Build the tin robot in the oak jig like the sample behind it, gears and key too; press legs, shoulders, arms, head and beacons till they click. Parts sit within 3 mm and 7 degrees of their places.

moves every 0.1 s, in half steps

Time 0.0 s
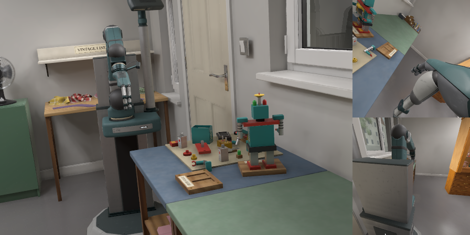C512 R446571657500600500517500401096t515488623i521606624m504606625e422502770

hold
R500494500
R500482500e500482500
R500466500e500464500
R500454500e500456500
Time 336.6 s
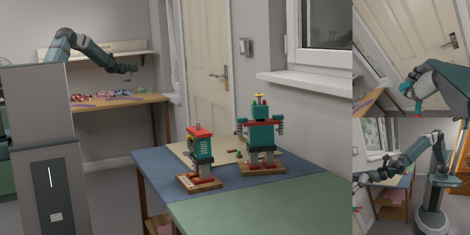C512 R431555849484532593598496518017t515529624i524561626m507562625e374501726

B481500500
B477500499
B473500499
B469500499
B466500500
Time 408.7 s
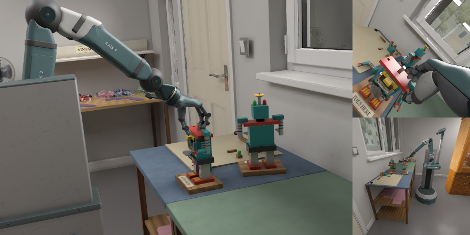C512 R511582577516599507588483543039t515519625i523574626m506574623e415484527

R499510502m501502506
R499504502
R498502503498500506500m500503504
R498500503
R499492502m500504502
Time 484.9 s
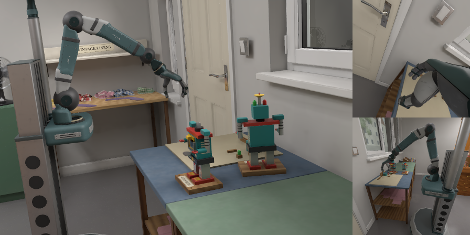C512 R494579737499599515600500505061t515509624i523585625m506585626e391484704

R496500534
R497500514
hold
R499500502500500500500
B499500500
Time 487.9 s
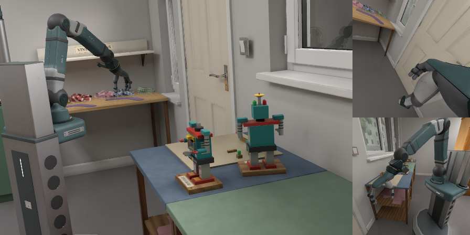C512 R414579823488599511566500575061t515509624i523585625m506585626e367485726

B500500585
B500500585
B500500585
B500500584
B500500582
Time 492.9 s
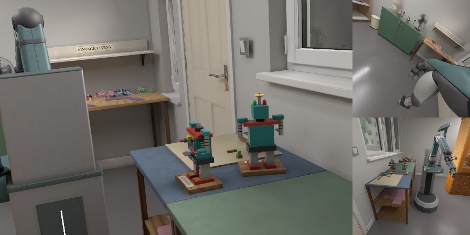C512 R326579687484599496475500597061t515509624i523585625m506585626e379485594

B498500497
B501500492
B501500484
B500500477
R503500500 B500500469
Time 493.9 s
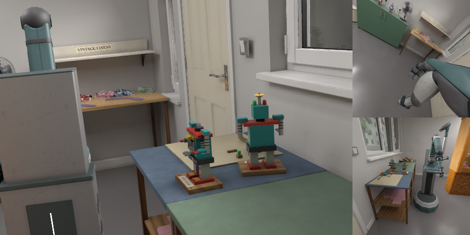C512 R354579699484599499496500600061t515509624i523585625m506585626e387484596

B500500435
B500500431
B500500428
R502500501 B500500424
B500500421
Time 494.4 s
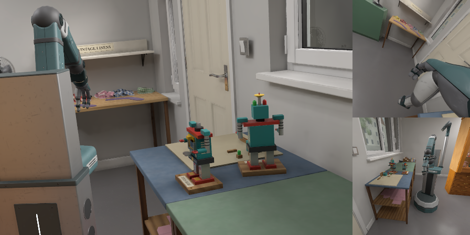C512 R392579704484599504522500597061t515509624i523585625m506585626e396485596

B500500419
R500498500500500500500 B500500417
B500500416
R502500500 B500500416
B500500416
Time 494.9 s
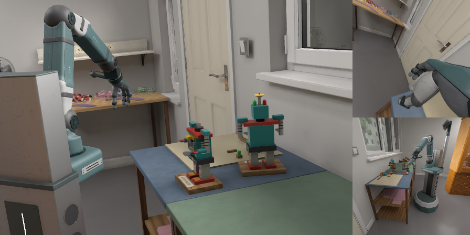C512 R437579698486599508552500586061t515509624i523585625m506585626e407485594

B500500417
B500500418
B500500420
B500500423
B500500427
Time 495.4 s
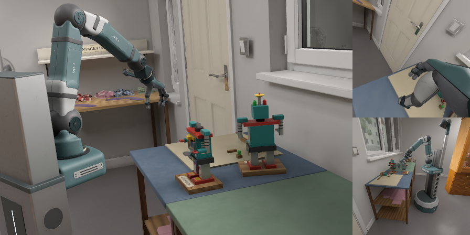C512 R476579678489599512575500566061t515509624i523585625m506585626e416485588

B500500430
R500500500 B500500434
B500500439
B500500444
B500500450
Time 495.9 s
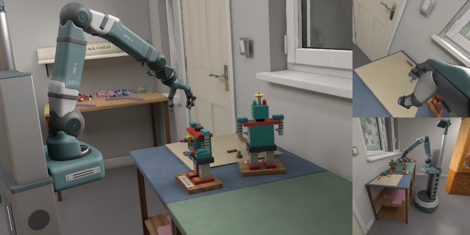C512 R502579655493599514589500546061t515509624i523585625m506585626e422485582

R500500500 B500500456
B500500462
B500500468
B500500475
R499500501 B500500483
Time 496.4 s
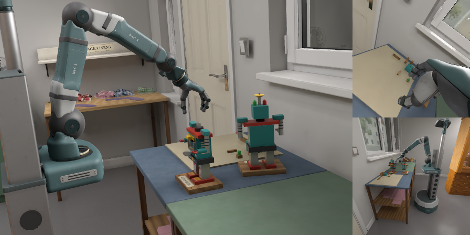C512 R514579639495599515594500533061t515509624i523585625m506585626e425485578

B500500490
B502500496
B510500499
R500500500 B521500501
B527500501
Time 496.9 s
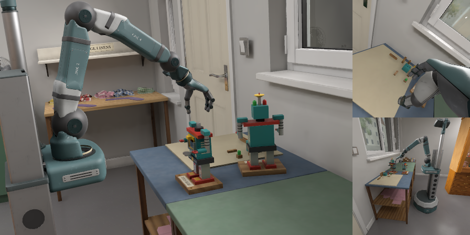C512 R518579639495599516595500531061t515509624i523585625m506585626e429485579

B520500500
hold
hold
hold
hold
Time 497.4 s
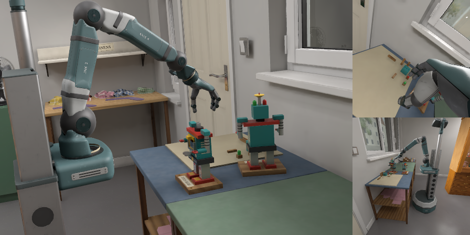C512 R523579641495599515595500531061t515509624i523585625m506585626e433484581

hold
hold
hold
hold
R523514507
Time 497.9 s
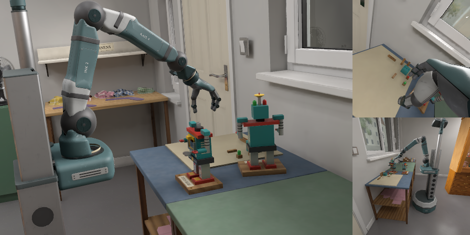C512 R523579641495599515595500531061t515509624i523585625m506585626e434485581

R549528516500502500500
R570540523500504500500
R576542525500504500500
R578544525
R581546525501504498500
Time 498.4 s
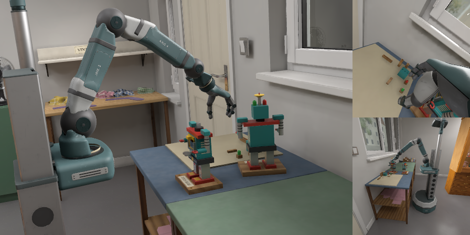C512 R541589647495599515596501529061t515509624i523585625m506585626e451492590

R581546525
R580544524501502498500
R581546525501502498500
R581546525501502498500
R577544524501502498500
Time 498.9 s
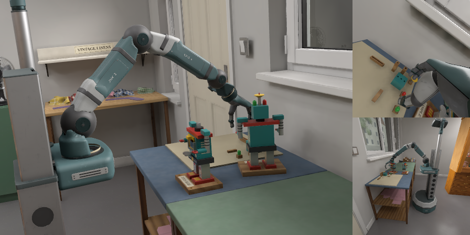C512 R563602654495599515596501527061t515509624i523585625m506585626e470508599

R571538522501502498500
R557530517
R539522513
R520510507
hold
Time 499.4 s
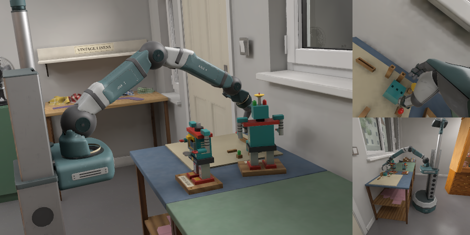C512 R576609658496599515597500526061t515509624i523585625m506585626e480521603

hold
R500500497
hold
hold
R498522499
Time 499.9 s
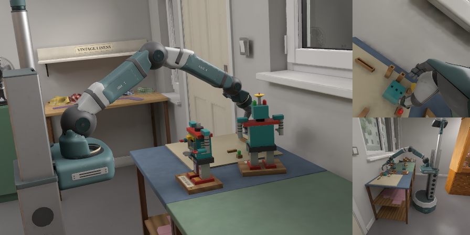C512 R576609658496599516597500526061t515509624i523585625m506585626e480521603

R498548499500502500500
R498558499
R498552499
R498540499500500500500
R500528500
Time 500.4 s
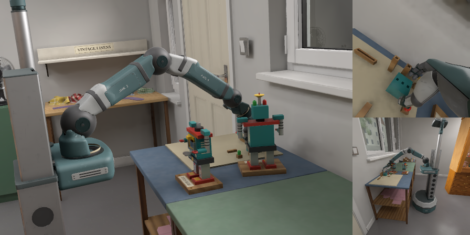C512 R576622658496599516597500525061t515509624i523585625m506585626e483526604

R500516500
hold
hold
hold
Rt500506500i500495500m500495500
hold
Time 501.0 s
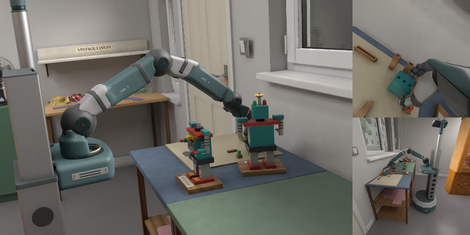C512 R576624658496599516597500525060t515510624i523584625m506585626e483527604

Rt500506500i500495500m500495500
Rt500504500i500495500m500495500
Rt500504500i500495500m500494500
Ri500495500m500494500
Rt499504500i500495500m500494500
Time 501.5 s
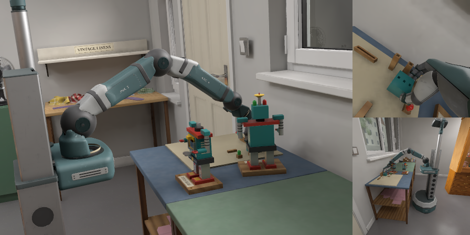C512 R576624658496599516597500525044t516517624i523576625m506576626e483527604

Rt499499500i500499500m500499499
Rt500505500i500499500m500498499
Rt501512498i500496499m500495498
Rt501517497i500494499m500493498
Ri499493499m500492498
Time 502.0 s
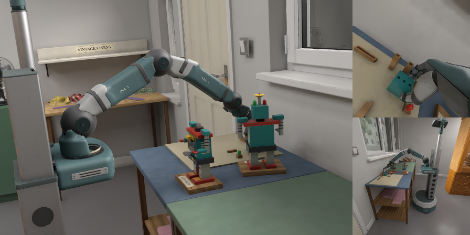C512 R576624658496599516597500525041t515518624i524575625m506575625e483527604

R500492500t501516497i499491499m500491498
R500478500
R500470500
R498472499
R500480500
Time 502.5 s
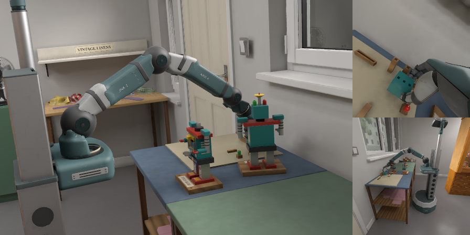C512 R576619658496599516597500525041t515518624i524574626m507574625e482525604

R500490500
hold
hold
hold
R500492500e500492500
R500480500e500480500
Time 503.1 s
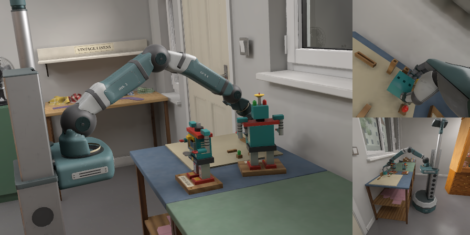C512 R576616658496599516597500525041t515518624i524574626m507574625e482523604

R500466500e500468500
R500456500e498460499
R500450500e498454499
R500452500e498454499
R500454500e498454499
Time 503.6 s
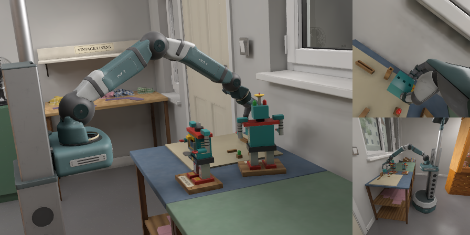C512 R576604658496599516597500525041t515518624i524574626m507574625e481512603

R500458500e500456500
R500456500e500456500
R500456500e500456500
R500456500e500456500
R500454500e498456499
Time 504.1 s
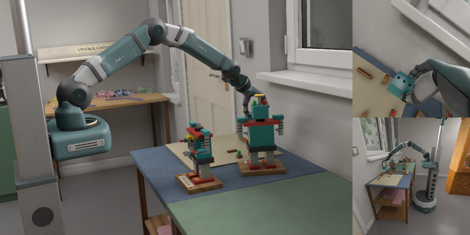C512 R576592658496599516597500525041t515518624i524574626m507574625e481500603

R500458500e498458499
R498460499e500458500
R500462500t502516497m499491498e500458500
R500470500e503464503
R500484500e502478501
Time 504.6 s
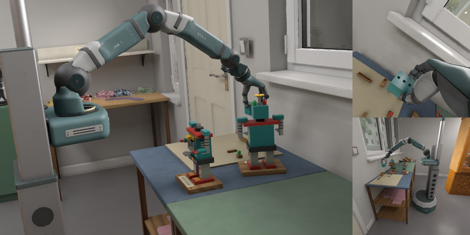C512 R576582658496599516597500525041t516518624i524574626m506574625e481489604

hold
hold
hold
hold
hold
R500464500
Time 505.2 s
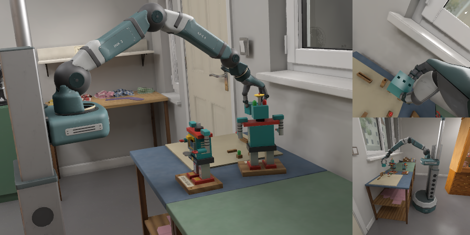C512 R576582658496599516597500525041t516518624i524574626m506574625e482489604

R500428500
R498404499
R498396499
R500392500
R498392499
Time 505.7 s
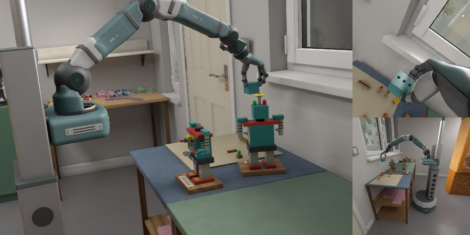C512 R576558658496599516597500525041t516518624i524574626m506574625e476479601

R495396485496498502500
R489408467492494501500
R481440439485490503500
R471474414479486506500
R467496403476482506500
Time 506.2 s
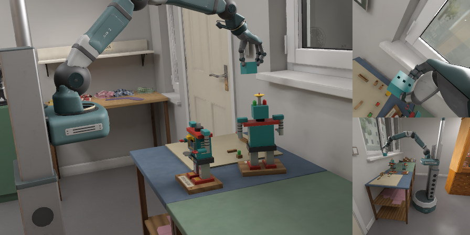C512 R571538645493600505595505531041t516518624i524574626m506574625e469469594

R467504400476482506500t500516497m500492498
R468508399477482509500
R468508399478482510500
R468508399480482511500
R470506397481484510500
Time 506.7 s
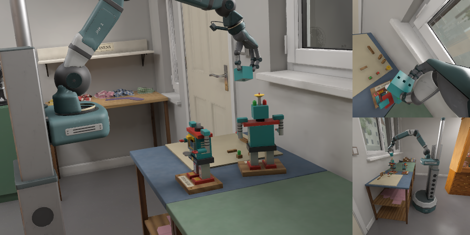C512 R562540617487598483587519545041t516518624i524574626m506574625e463462585

R470508397482484511500
R468508396483482514500
R468508396483482514500
R468508396485482514500
R467508398487482515500
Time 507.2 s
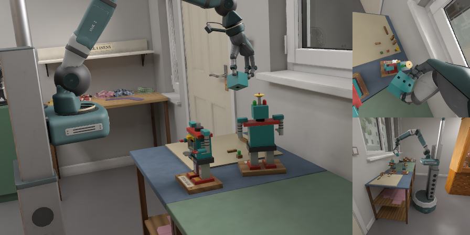C512 R553542589481592465576536554041t516518624i524574626m506574625e459458577

R467510398487480515500
R465510396488478516500
R465508396490478518500
R464508398493476520500
R464510398495476522500
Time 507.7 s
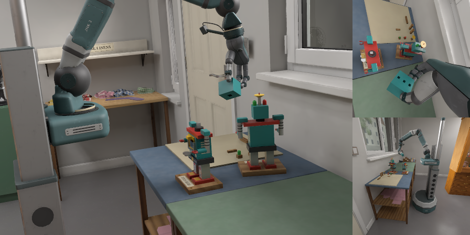C512 R543544561476584452557553563041t516518624i524574626m506574625e457457569

R461512398497474521500
R461510398500472521500
R460510399503472521500
R460510399506472521500
R458510401509472521500
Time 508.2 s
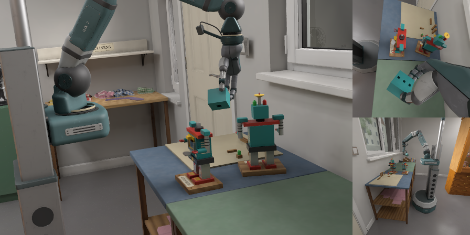C512 R532547533473579445528561574041t516518624i524574626m506574625e459459560

R457510403511474520500t499516497
R453510404514474517500
R450510407517474517500
R449510409518476516500
R449510409521476513500
